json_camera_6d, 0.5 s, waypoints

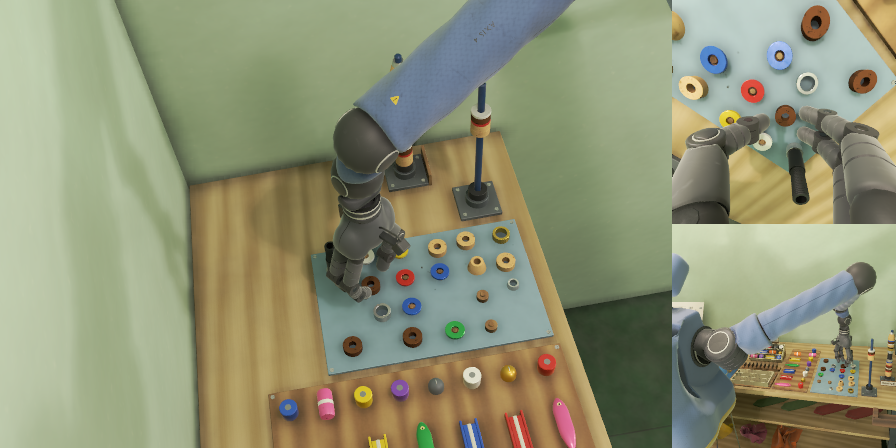R 58 83 1404, 10 60 80, -70 61 -37, 37, tips 0 -30 176, 15 29 178, -15 29 178. Base. Camera 1220, -11 -59 -80
{"arm": {"position": [0.058, 0.083, 1.404], "rotation": [0.704, 0.522, -0.481, -0.703, 0.610, -0.367], "gripper": 0.037, "thumb": [0.000, -0.030, 0.176], "index": [0.015, 0.029, 0.178], "middle": [-0.015, 0.029, 0.178]}, "base": [0.000, 0.000, 0.000]}

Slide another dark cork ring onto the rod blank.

{"arm": {"position": [0.060, 0.097, 1.423], "rotation": [0.704, 0.522, -0.481, -0.702, 0.610, -0.367], "gripper": 0.037, "thumb": [0.000, -0.031, 0.176], "index": [0.015, 0.029, 0.178], "middle": [-0.015, 0.029, 0.178]}, "base": [0.000, 0.000, 0.000]}
